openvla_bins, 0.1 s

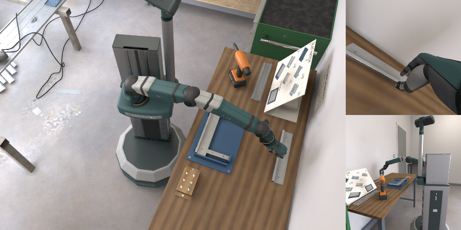R 529 201 1559, 6 49 87, 87 40 -28, 11, tips 15 28 125, 15 65 126, 6 44 74. Base. Camera 1542, -3 -53 -85

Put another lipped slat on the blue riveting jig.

128 128 128 128 128 128 28 128 128 128 128 128 128 128 128 128 147 128 137
